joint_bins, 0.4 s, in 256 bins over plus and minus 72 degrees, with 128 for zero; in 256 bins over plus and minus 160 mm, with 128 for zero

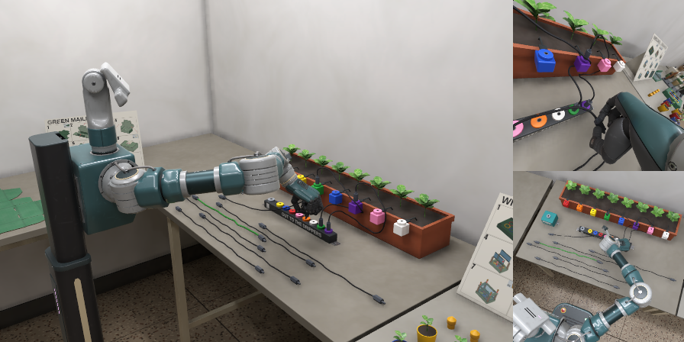R joints 100 40 -110 93 -120 84 -71, 628 -208 97, 3 3 -100, 63 -78 0, 2, tips 18 34 106, 18 58 107, 7 45 62, -10 44 55, -22 43 50. Torso joints 626. Base. Camera -342 -1390 836, 51 78 -35, 83 -56 -4

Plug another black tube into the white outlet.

124 124 132 130 120 135 169 0 128 128 128 128 128 128 128 128 128 128 128 128 128 128 128 128 128 128 128
